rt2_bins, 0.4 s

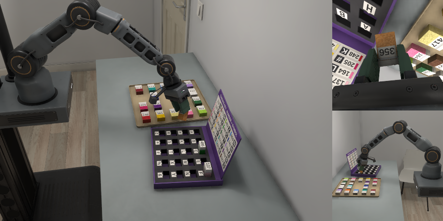R 633 -181 99, 33 -19 -93, -45 83 -33, 33. Base. Camera 383 -1138 804, 15 79 -59, 98 -18 2

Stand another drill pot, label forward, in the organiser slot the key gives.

0 132 76 127 164 96 88 175 128 128 128
